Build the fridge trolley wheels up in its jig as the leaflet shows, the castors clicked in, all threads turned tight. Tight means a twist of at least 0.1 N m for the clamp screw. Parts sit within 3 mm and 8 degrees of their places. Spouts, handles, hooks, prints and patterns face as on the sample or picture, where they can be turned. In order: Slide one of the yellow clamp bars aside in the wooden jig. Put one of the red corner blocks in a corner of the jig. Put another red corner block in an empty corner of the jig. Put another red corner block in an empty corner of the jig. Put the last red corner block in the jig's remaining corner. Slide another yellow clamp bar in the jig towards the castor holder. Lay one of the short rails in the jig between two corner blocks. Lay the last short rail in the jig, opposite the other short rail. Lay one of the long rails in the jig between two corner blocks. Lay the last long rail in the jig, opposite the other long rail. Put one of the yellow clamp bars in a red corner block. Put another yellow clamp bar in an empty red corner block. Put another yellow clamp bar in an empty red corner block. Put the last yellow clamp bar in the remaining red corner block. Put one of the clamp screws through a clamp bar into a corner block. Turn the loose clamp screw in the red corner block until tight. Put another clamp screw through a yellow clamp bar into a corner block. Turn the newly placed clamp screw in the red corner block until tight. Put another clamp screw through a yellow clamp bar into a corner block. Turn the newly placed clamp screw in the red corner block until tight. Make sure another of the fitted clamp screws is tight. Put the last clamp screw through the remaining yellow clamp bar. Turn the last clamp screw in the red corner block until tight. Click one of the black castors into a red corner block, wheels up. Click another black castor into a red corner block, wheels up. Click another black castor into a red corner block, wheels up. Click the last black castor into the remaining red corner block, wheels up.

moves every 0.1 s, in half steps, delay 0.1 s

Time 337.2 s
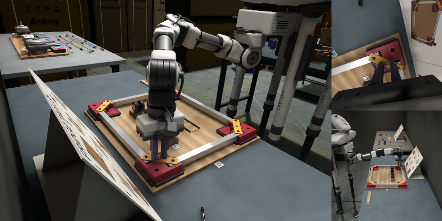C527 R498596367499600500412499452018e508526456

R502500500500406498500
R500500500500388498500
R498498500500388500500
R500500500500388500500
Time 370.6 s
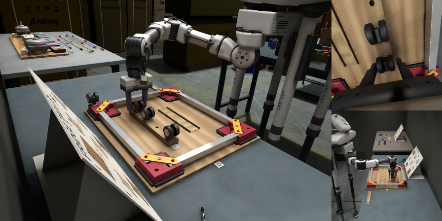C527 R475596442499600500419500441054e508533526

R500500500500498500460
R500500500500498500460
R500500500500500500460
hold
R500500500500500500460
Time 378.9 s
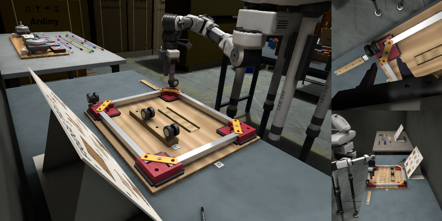C527 R503581487500600501522501402055e547528566

R445514387500574500500
R446518389498576500500
R446520391498576502500
R444520389500574502500e414492404
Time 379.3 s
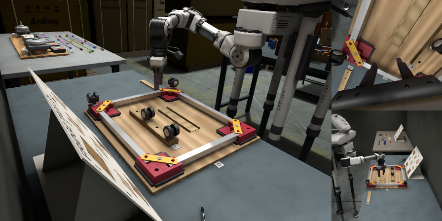C527 R492584463500600500468500405055e526521547

R444518391500574502500e414522404
R450518398500568502500e430522411
R457518413500560502500e448510417
R468512437498544502500e469502439
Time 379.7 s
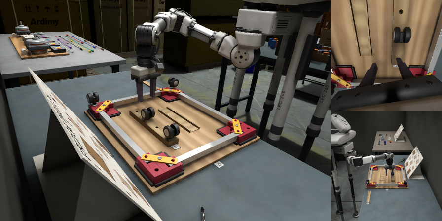C527 R482588441500600501427501432055e511523527

R480508461498528500500
R490504484
hold
R500500500500500502500
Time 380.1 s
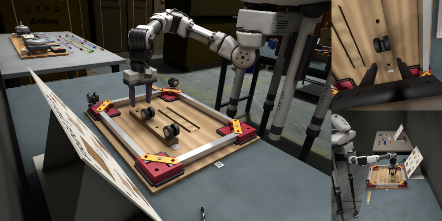C527 R479589436500600500419500442055e509524522

hold
R500500500500500500500
hold
hold
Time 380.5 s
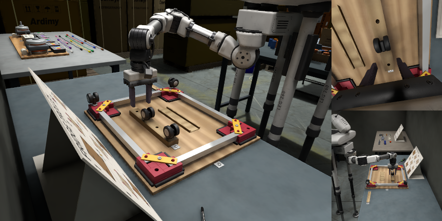C527 R479589436499600500418500442055e509523522

R506496491
R514490479500498500500
R525486464
R530488457500498500500
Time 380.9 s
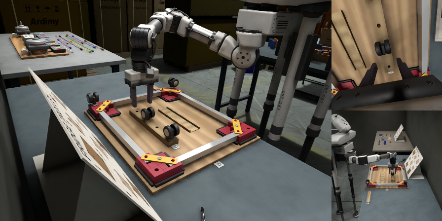C527 R482587432499600500419500441055e508522519

R522504469
R508524488
R502536498
R500536500
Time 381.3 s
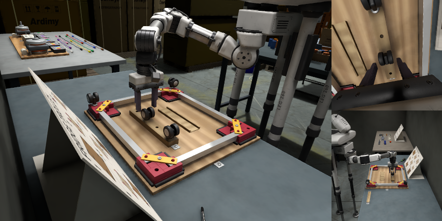C527 R485591428499600500419500441055e506523515

R500532500
R500526500
R500516500
hold
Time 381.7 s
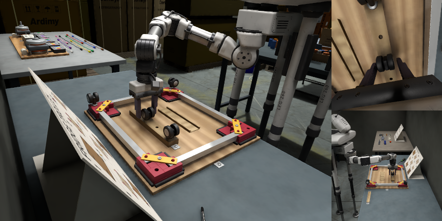C527 R485596428499600500419500441055e506526515

hold
R500500500500500500460
R500500500500500500460
R500500500500500500460
hold
R500500500500500500460
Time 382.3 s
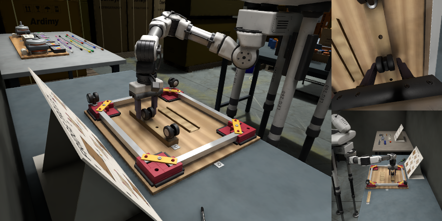C527 R485596428499600500419500441039e506526515

R500500500500500500490
R500500500500500500490
R500500500500500500490
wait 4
R500484500
R500466500500498500500
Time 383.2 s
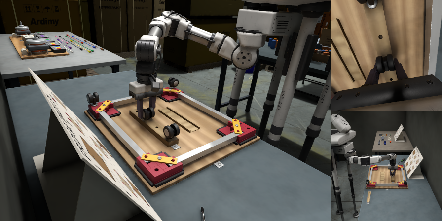C527 R485595428499600500419500441037e506525515

R499444496500490500500
R501432487500476500500
R504434472500450500500
R506448460500424500500
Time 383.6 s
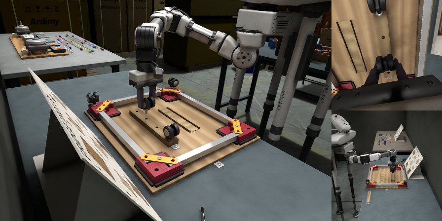C527 R485582425499600500432500426037e507521513

R506466452500410500500
R508480451500406500500
R508490451500406500500
R506496452500406500500
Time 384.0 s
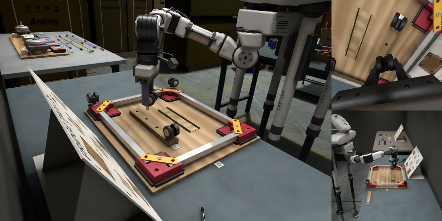C527 R487577415499600500494500400037e503523504

R508502449500406500500
R508504449498406500500
R508504451498404500500
R506504452500404500500
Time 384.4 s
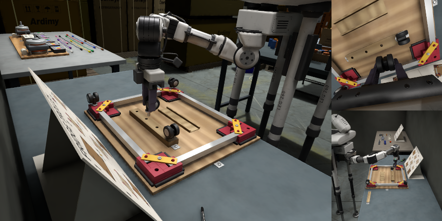C527 R489578404500600500559500420037e501528494

R506504452500406500500
R508506451500406500500
R508504451500406500500
R508504451500406500500
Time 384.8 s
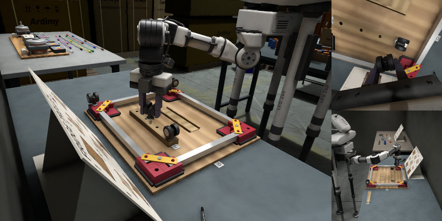C527 R491579394500600501597501476037e500531483

R508504449498406500500
R506504452498404500500
R506506452500404500500
R508506451500406500500
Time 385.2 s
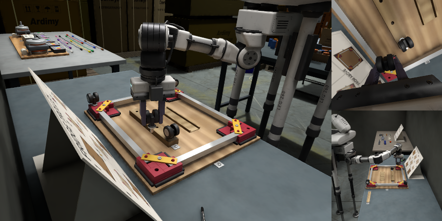C527 R492580383500600500590500545037e501534473

R508504451500406500500
R508504451500406500500
R508504451500406500500
R508506449500404500500
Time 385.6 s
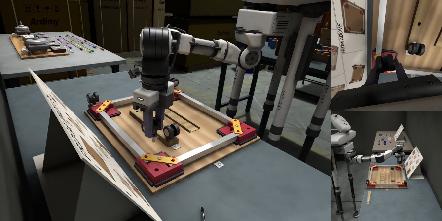C527 R494581373500600501541500591037e503536462

R508504451498404500500
R508504451498406500500
R506504454500410500500
R505504456500416500500
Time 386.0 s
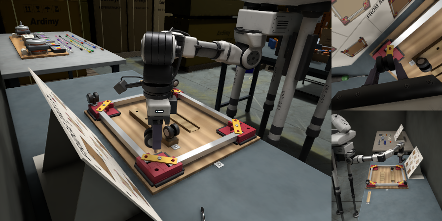C527 R496582363500600500473500596037e507538451

R505502466500434500500
R504502479500458500500
R502500491500480502500
R500500498
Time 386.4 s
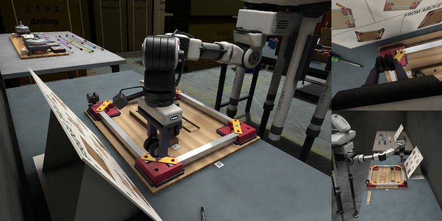C527 R497583357500600501442499582037e510538446

hold
hold
hold
R500510500
R500520500
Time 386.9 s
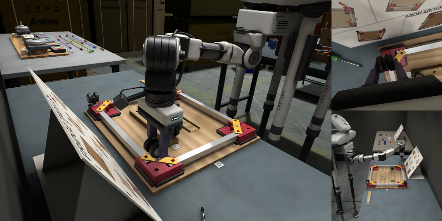C527 R497583357499600501442499582037e510538446

R498522500
R498518500
R500512500
R502508500
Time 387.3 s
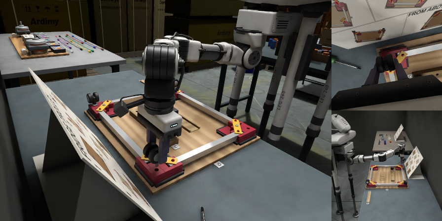C527 R496587357499600501442499582037e509540446

R502506500
R500506502
R500508502
R500510500
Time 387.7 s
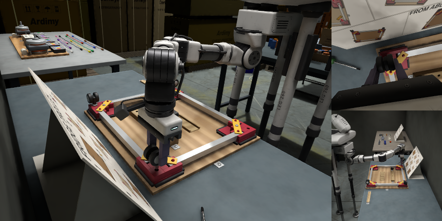C527 R496589358499600501442499582037e509541447

R500510498
R500508500
R500504500
hold
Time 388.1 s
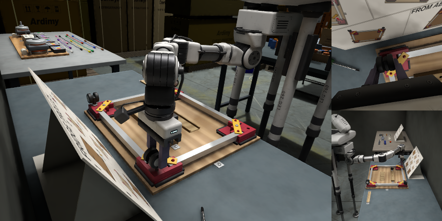C527 R496591358499600501442499582037e509542447

hold
R500506500
R500512500
R500516500
R500516500
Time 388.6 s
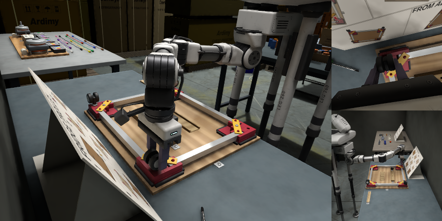C527 R496592358499600501442499582037e509543447

R500518500
R500518500
R500522500
R500526502
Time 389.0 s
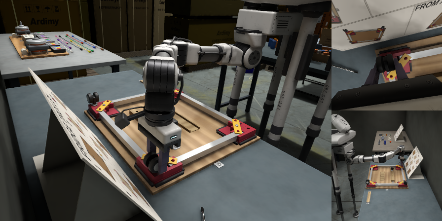C527 R496594357499600500442500582037e508544447

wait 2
R500522500
R500518500
R500512500
R500504502
R500500502
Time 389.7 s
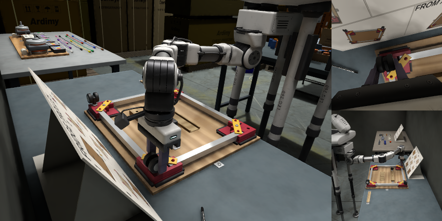C527 R496594357499600500442500582037e508544447

R500496502
R500494500
hold
hold
R500498502
R500500502500498500513
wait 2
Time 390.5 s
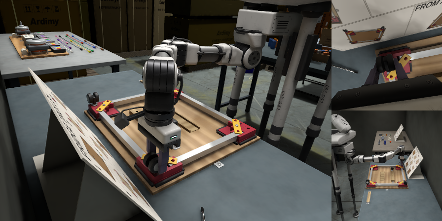C527 R496594357499600500442500582037e508544447

hold
hold
hold
R502500500
R502486500
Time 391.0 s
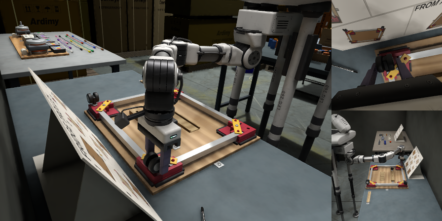C527 R496594358499600500442500581050e508544447

R500470500502500500504
R500454500
R500450500500506500500
R502458508500530500500
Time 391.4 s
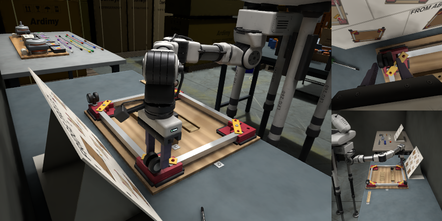C527 R497587358499600501442499581050e509539446

R504474520500558500500
R505488525500578500500e487500527
R506494527500588500500
R506498527500590500500
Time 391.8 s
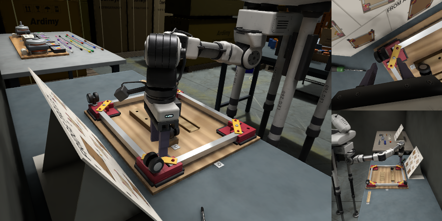C527 R497582362499600500483499599054e507538451

R506498527500590500500
R506498527500592500500
R506498527500592500500
R506500527500590500500
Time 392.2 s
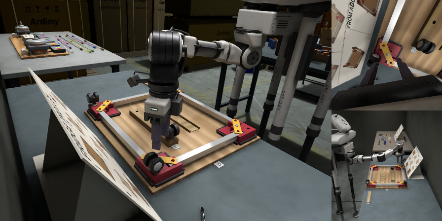C527 R499581367499600500548500588054e505536457

R506500527500590500500
R506500527500592500500
R506500527500592500500
R506502529500592500500
